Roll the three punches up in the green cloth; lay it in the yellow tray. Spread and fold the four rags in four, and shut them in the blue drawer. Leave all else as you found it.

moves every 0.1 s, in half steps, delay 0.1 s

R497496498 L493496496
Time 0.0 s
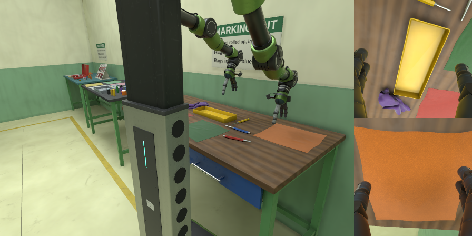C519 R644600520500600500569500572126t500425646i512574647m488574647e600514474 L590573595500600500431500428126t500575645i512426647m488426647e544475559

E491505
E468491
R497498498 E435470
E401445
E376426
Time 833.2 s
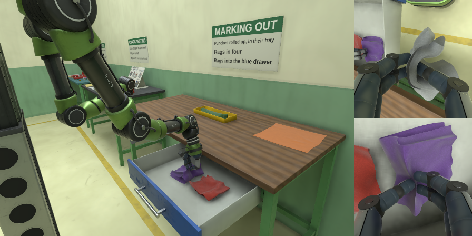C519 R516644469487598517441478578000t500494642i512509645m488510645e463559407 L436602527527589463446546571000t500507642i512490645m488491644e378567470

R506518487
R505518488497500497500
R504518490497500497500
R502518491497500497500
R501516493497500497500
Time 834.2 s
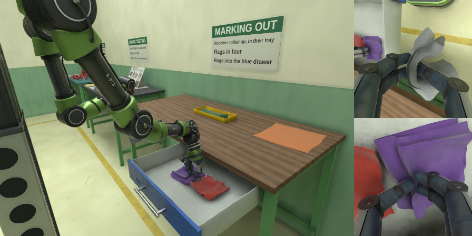C519 R517650467489598515441482579000t500494642i512509645m488510645e465558409 L436602527527589463446546571000t500507642i512490645m488491644e378567470

hold
Ri500487495
Rt500510495i500489495m500488495
Rt500507497i500492497m500491497
Rt500506498i500493497m500492497
Rt500503499i500496498m500495498
Rt500495502i500502500m500502500
Rt500490503i500507501m500506501
Rt500489503i500508501m500507501
Ri500506501
Rt500495501i500505501m500505501
R498494499
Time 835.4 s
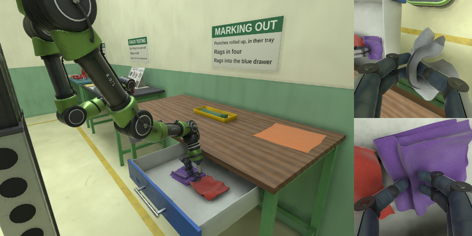C519 R517650467489598515441482579016t500483645i512516646m488516646e465558409 L436602527527589463446546571000t500507642i512490645m488491644e378567470

R498490499t500497500i500503500m500503500
R498484499i500502500
R500478497t500497500i500503500m500503500
R500472497
R500468497t500497500i500503500m500503500
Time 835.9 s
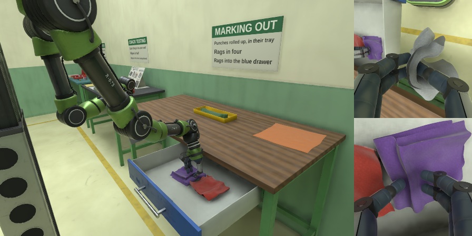C519 R517647467489598515441482579024t500479645i512520647m488520647e464559408 L436602527527589463446546571000t500507642i512490645m488491644e378567470

R500458494504500501500
R498446490507500504500t500497500i500503500m500503500
R498432485510500506500
R496422480511500509500t500498500i500502500m500502500
R498418469512500511500
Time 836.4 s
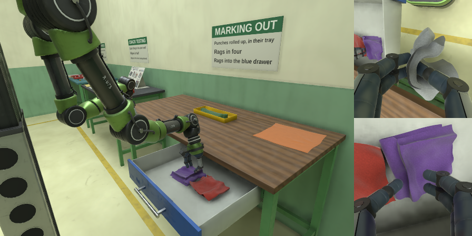C519 R517638466487597518441477578031t500475645i512524647m488524647e461561402 L436602527527589463446546571000t500507642i512490645m488491644e378567470

R498420453512500511500t500499500i500501500m500501500
R498424429513500509500
R497428410512500508500
R497432394512500508500
R496434388509500508500
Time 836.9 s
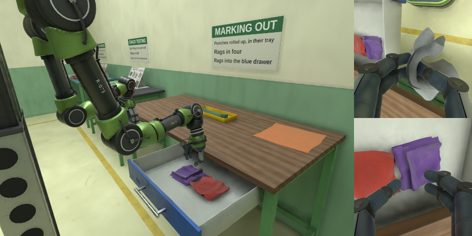C519 R517622454481595526443467576033t500474645i512525647m488525647e455565390 L436602527527589463446546571000t500507642i512490645m488491644e378567470

R499434385509500508500
R498434387509500508500
R498434387509500508500
R498436390509500508500
R497442400508500507500
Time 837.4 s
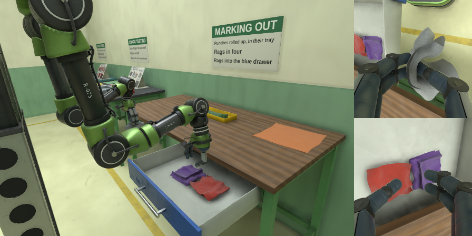C519 R517609432476591533445459573033t500474645i512525647m488525647e448567381 L436602527527589463446546571000t500507642i512490645m488491644e378567470

R498452416506498505500
R498468445
hold
R499494489502500501500
hold
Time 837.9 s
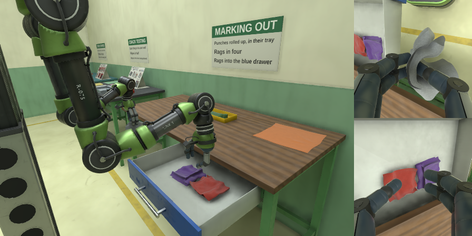C519 R517602419473589536446455571033t500474645i512525647m488525647e446567379 L436602527527589463446546571000t500507642i512490645m488491644e378567470

R498498499
hold
hold
B500494500
B500485500
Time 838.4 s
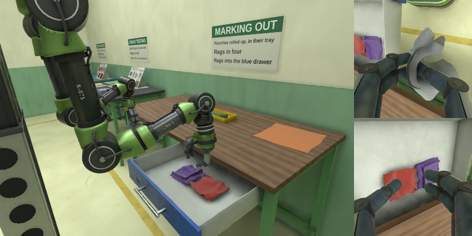C519 R517601419473589536446455571033t500474645i512525647m488525647e447567378 L436602527527589463447546571000t500507642i512490645m488491644e379567469

B500473501
B500463501
B500454502
B501447502
B501441502
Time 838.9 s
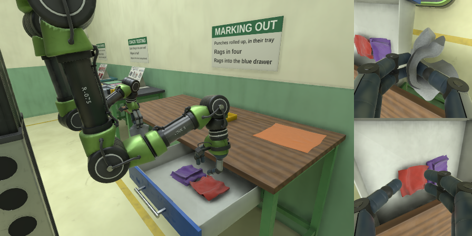C519 R530602403473589536446455571033t500474645i512525647m488525647e459567362 L448602510527589463446546571000t500507642i512490645m488491644e391567453

B500437502
B500434502
B501434502
B501436502
B500440502
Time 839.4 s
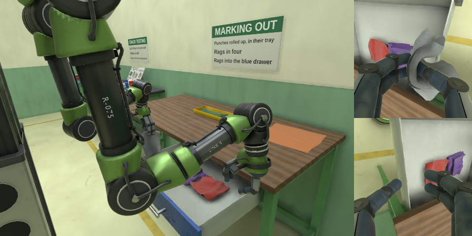C519 R551602376472589536446454570033t500474645i512525647m488525647e480567335 L468601482527589464446546570000t500507642i512490645m488491644e411567425

B500445501
B500452501
B501461501
B500471501
B500481501
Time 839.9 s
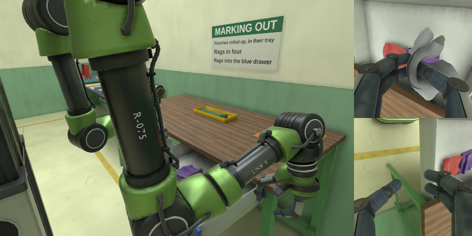C519 R566602357472589536445454570033t500474645i512525647m488525647e495567316 L483601463527589464445545570000t500507642i512490645m488491644e426567406

B500491501
hold
hold
hold
hold
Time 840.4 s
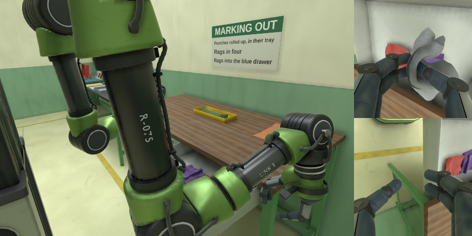C519 R566602356472589536445455570033t500474645i512525647m488525647e496567314 L483602463528589464445546570000t500507642i512490645m488491644e427567404

hold
hold
hold
hold
L505502488
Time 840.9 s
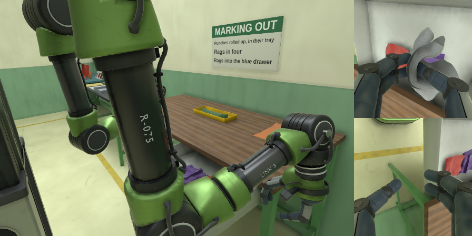C519 R566602356472589536445455570033t500474645i512525647m488525647e496567314 L483602462528589464445546570000t500507642i512490645m488491644e427567404

L516504474501500501500
L530508449503500503500
L544512427506500503500
L555518409
L561520399506502503500
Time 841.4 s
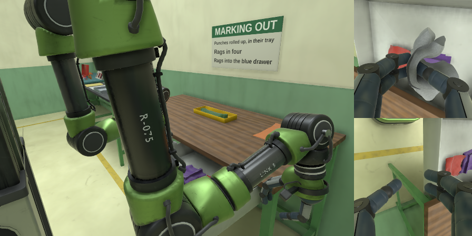C519 R566602356472589536445455570033t500474645i512525647m488525647e496567314 L490604452526590466444543571000t500508642i512490645m488491644e425568401

L564520396506502503500
L565520395506502503500
L565522395504500504500
L564522396504500504500
L561522399504500504500
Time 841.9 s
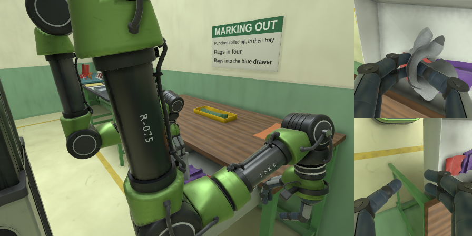C519 R566602356472589536445455570033t500474645i512525647m488525647e496567314 L503608432523592469444538573000t500508642i512490645m488491644e424568400

L559524405504500504500
L554528414504500504500
L548530422505500507500
L543532428505500507500
L542532430505502507500
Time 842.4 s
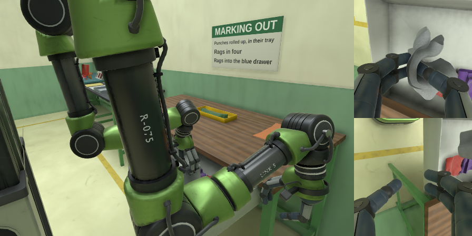C519 R567602356472589536445455570033t500474645i512525647m488525647e496567314 L515614416519594473442533575000t500508642i512490645m488491644e430567400

L540534431505502507500
L542534433505500507500
L539532436503500508500
L537530439503500508500
L530524449503500506500
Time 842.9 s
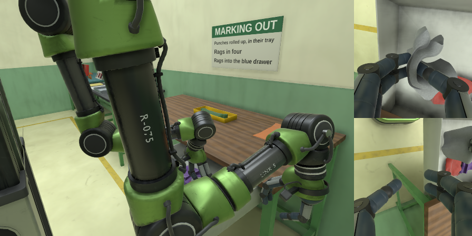C519 R567602356472589536445455570033t500474645i512525647m488525647e496567314 L523621403514596476441528576000t500508642i512490645m488491644e440566399

L521518462502500504500
L512510478501500501500
hold
hold
hold
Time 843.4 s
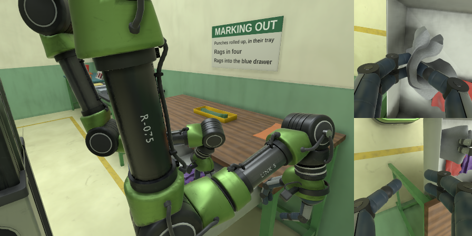C519 R567602356472589536445455570033t500474645i512525647m488525647e496567314 L526623398512597477440525576000t500508642i512490645m488491644e443565398

hold
hold
hold
L496498502
L494498503
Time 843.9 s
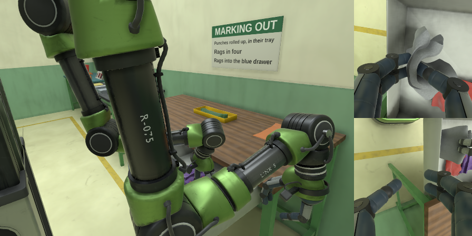C519 R567602356472589536445455570033t500474645i512525647m488525647e496567314 L526623398512597477441526576000t500508642i512490645m488491644e443565399

hold
hold
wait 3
L499506501497500500500
L497516503496500499500
L496526504493500499500
